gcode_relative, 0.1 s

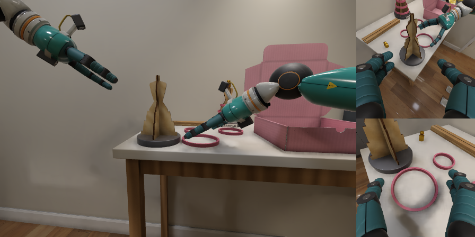R 623 -2 42, 46 71 -53, 86 -50 7, 126, tips 0 -74 145, 12 72 147, -12 72 147. L 531 235 178, 47 -67 -57, -82 -58 0, 89, tips 0 54 145, 12 -53 147, -12 -52 147. Base. Head 8 8. Camera 183 13 134, 98 14 -14, 14 -99 0

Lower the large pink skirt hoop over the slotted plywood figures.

T1 G91 G1 X-0.5 Y0.4 Z-2.7
T2 G91 G1 X0.0 Y0.0 Z0.0 A0.0 B0.0 C0.0 S89.5
